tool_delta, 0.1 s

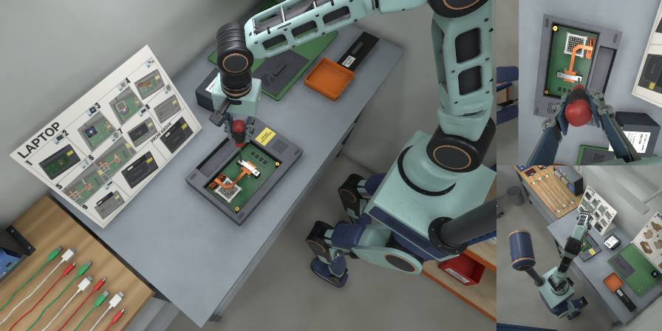R -20 700 445, 1 100 1, -97 1 22, 31. Base. Camera 884, 0 89 45, 100 0 0

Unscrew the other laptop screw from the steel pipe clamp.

R500501502499501442469 B500500500
